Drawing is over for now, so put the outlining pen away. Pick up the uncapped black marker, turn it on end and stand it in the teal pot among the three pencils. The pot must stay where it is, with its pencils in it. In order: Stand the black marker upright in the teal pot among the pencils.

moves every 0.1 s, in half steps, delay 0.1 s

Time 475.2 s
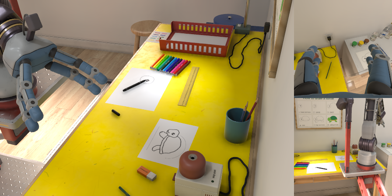C535 R461579363564556447441492420126t518426647i518574647m482574647r482426647e381489463

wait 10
R498494501
R496480501e494482500
R496464501e490464497
R496450501e487454498
R500450500e487456498
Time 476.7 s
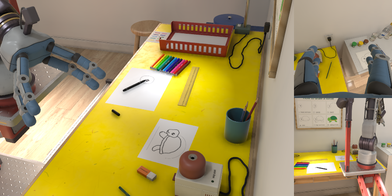C535 R460574364564556447441492420126t518426647i518574647m482574647r482426647e379483463

R500450500e488458496
R504462499e492458490
R506478498e497468486
hold
hold
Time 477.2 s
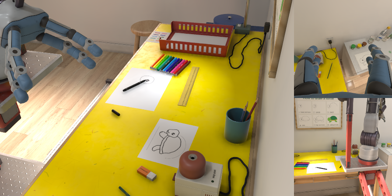C535 R461564363563557447441492420126t518426647i518574647m482574647r482426647e378474461

hold
hold
R501502502
R511518513503496503500t500504500i500496500m500496500r500504500
R524536527507494508500t500507500i500493500m500493500r500507500
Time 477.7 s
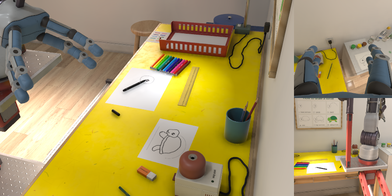C535 R461565364564557448441492420126t518426647i518574647m482574647r482426647e378474461

R535556545511490513500t500510500i500490500m500490500r500510500
R542570559512488517500t500510500i500490500m500490500r500510500
R543578568513486519500t500509500i500490500m500490500r500510500
R540578571511484519500t500507500i500489500m500489500r500511500
R536578572509484520500t500505500i500489500m500489500r500511500
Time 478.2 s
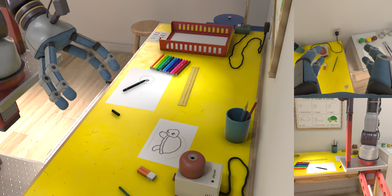C535 R470580376560568459449493414105t518440647i518560647m482560647r482440647e384476457

R535578575507486521500t500505500i500489500m500489500r500511500
R530574581507486521500t500506499i500489498m500489498r500511498
R527574582505484521500t500507500i500489494m500489494r500511494
R525574582501482521500t500508500i500489490m500489490r500511490
R523572585499482522500t500509498i500490487m500490487r500510487
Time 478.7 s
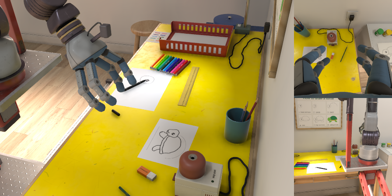C535 R479602399550582472465489407075t518450647i518541643m482541643r482459643e398479453

R520568588498482520500t500509494i500490489m500490489r500510489
R518568589496480518500t500509491i500490493m500490493r500510493
R517566591493478515500t500509488i500490497m500490497r500510497
R518564593491476512500t500509489i500490499m500490499r500510499
R519560595492476507500t500509493i500495500m500495500r500505500
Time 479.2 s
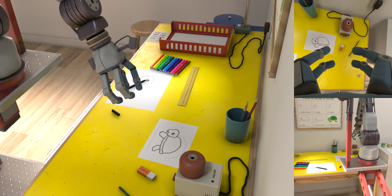C535 R484620423539589476485480403044t518465636i518526631m482526631r482474631e414484456

R519556597492476507500t500508497i500495500m500495500r500505500
R518550600493474505500t500507499i500496500m500496500r500504500
R516548600494472500500t500506500
R512546602495472498500t500506500
R509544603497474497500t500505500
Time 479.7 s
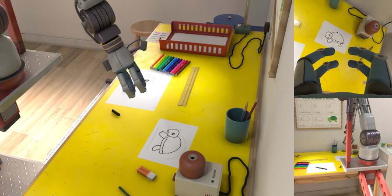C535 R488634449542588478509472404026t518477631i518519631m482519631r482481631e429491467

R505542604501474497500t500502500
R502540603503472497500t500502499i500495498m500495498r500505498
R496540603505472496500t500501500i500499500m500499500r500501500
R490540605509474497500t500502500i500501500m500501500r500499500
R483540603512476498500
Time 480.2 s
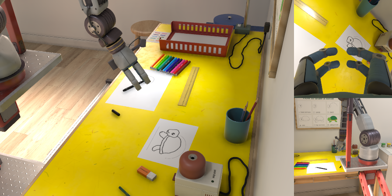C535 R489645477548587490531473409019t518481630i518516630m482516630r482484630e439499481

R478538601512476498500
R471538599513476500500
R467540599515476501500
R459540595517478505500
R453540591517478507500
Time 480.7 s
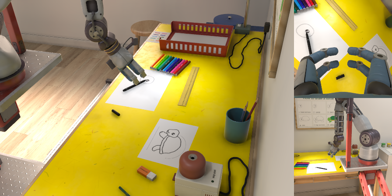C535 R482656504548587511550483415020t518482631i518518630m482518630r482482630e444507496

R451538579518482509500
R453538565516484509500
R461528547513488508500
R473520533510492505500
R484512516506496504500
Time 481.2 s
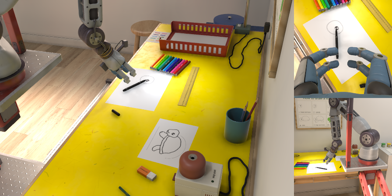C535 R470665522539588528562498421020t518482631i518518630m482518630r482482630e448515505

R494506508
hold
R500500500
hold
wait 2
R503514503
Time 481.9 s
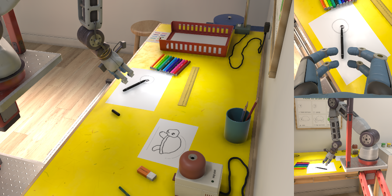C535 R468666523538588530563500422020t518482631i518518630m482518630r482482630e448516506

R507530508
R508540512500498500500
R508540512
R509538507
R508532506
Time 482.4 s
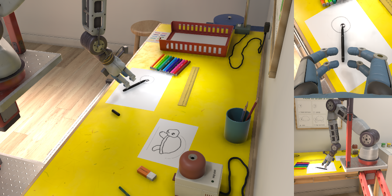C535 R470674526537588530563500423020t518482631i518518630m482518630r482482630e454525510

R506526504
R504518505
R503514503
R501508502
R500504500
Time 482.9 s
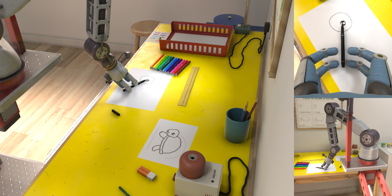C535 R471680527537588530563500423020t518482631i518518630m482518630r482482630e456530511

hold
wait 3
Rt500503500i500497500m500497500r500503500
Rt500505500i500495500m500495500r500505500
hold
Rt500504500i500495500m500495500r500505500
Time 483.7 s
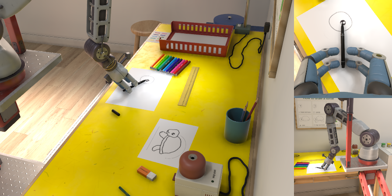C535 R471680527538588530563500423014t518486631i518515630m482515630r482485630e456530511

Rt500503500i500495500m500495500r500505500
Rt500503500i500495500m500495500r500505500
Rt500503500i500495500m500495500r500505500
Rt500504500i500495500m500500501r500501500
Rt500504500i500495500m500500499r500500499
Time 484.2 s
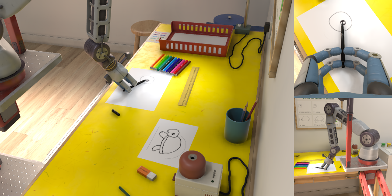C535 R471680527538588530563500423001t518491631i518508630m482511631r482490631e456530511

Rt500504500m500500499r500500499
Rt500500499i500499500m500497499r500502499
Rt500500498i500497498m500495498r500504498
R500498500
R500494500t500502498i500496497m500494497r500506497
R500486500t500501499i500498498m500496498r500505498
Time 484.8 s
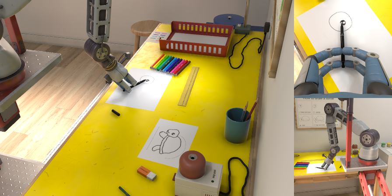C535 R471680527538588530563500423000t518492630i518505630m482510631r482489631e456530511

R500480500i500499499
R500472500t500501500
R500466500
R500462500
R500462500
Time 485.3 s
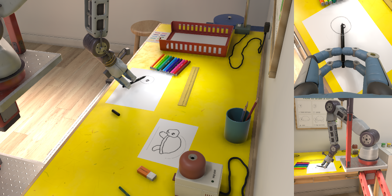C535 R471673527538587531563500423000t518492630i518505630m482510631r482489631e452522509

R500468500
R500476500
R500486500
hold
hold
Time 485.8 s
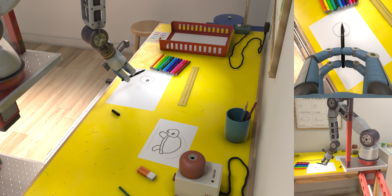C535 R471666527538588530563500423000t518492630i518505630m482510631r482489631e448516508

hold
R504488505496488501500
R511476507490476501500
R524472502480464503500
R537480498472458505500
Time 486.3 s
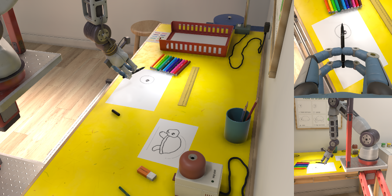C535 R474663528532590529575495434000t518492630i518505630m482510631r482489631e445512505

R553488488468456505500
R560494477465458504500
R562498472466464501500
R560500471468472500500
R560500466470476500500
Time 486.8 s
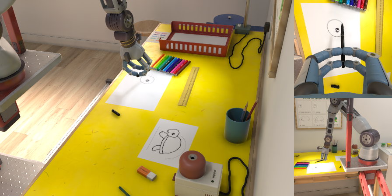C535 R487661522522597513592484464000t518492630i518506630m482510631r482489631e445510503

R572498458466474499500
R588496448460470499500
R594492442455472499500
R593490438455476499500
R592486436457480498500
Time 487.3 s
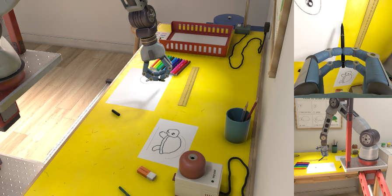C535 R510660506523596481597477498000t518492630i518506630m482510631r482489631e452518502

R590484437456482496500
R588480435454484497500
R586476436454486497500
R585470434454488497500
R581466434454490495500
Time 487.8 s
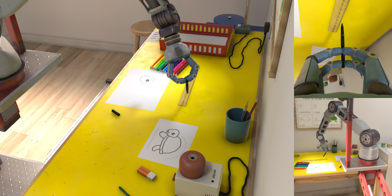C535 R531655490528583452596479519000t518492630i518506630m482510631r482489631e458526501

R578462432452492496500
R574458434449494494500
R570452435446496496500
R563448438446498496500
R551448446447500495500
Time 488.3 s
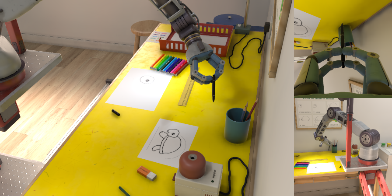C535 R552641470533550420594490533000t518492630i518506630m482510631r482489631e466543500

R537454455452502496500
R522466471463502498500
R510478481474502498500
R506488492485500499500
R502498495
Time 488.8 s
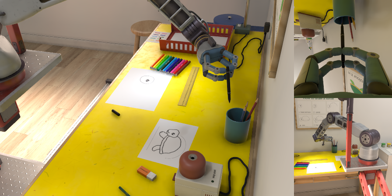C535 R558632462533525409594498533000t518492630i518506630m482510631r482489631e469552500

R500498500497500499500
R500500500
hold
hold
hold
R507510491503500501500
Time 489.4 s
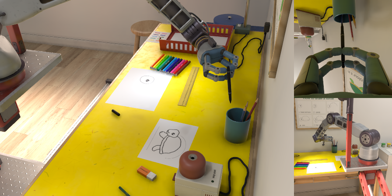C535 R558632462533523409594498533000t518492630i518506630m482510631r482489631e470553500

R514522485
R516534480503498503500
R513544483503498503500
R511550483
R508556487502500499500
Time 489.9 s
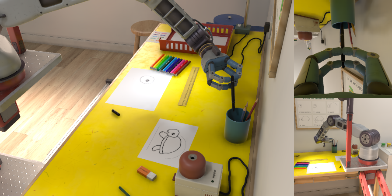C535 R561641457533526409594499534000t518492630i518506630m482510631r482489631e472561497

R504554488
R502552489
R503548490
R504542492
R502534495
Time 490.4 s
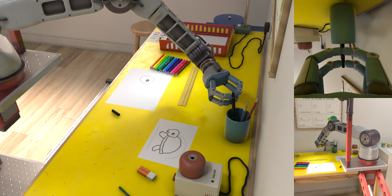C535 R562654455533527409594499534000t518492630i518506630m482510631r482489631e474573495

R501528496
R501520497
R501516497
hold
hold
